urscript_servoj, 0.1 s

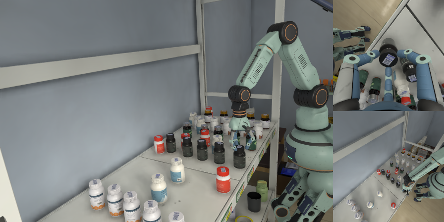R joints -28 20 114 -5 40 49, 378 204 106, 0 0 -100, 95 -31 0, 48, tips 0 -32 146, 27 15 146, -28 16 146. Torso joints 291. Base. Camera 588 1271 601, 11 -96 -27, -99 -9 -8
servoj([-0.4856, 0.3442, 1.9936, -0.0884, 0.7025, 0.8636])
rq_move(170)
set_thumb([0.000, -0.032, 0.146])
set_index([0.027, 0.015, 0.146])
set_middle([-0.028, 0.016, 0.146])
set_torso([0.291])
set_base([0.000, 0.000, 0.0000])

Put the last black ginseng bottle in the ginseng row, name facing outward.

servoj([-0.4925, 0.2871, 1.9735, -0.0821, 0.7788, 0.8613])
rq_move(142)
set_thumb([0.000, -0.040, 0.146])
set_index([0.034, 0.020, 0.146])
set_middle([-0.034, 0.020, 0.146])
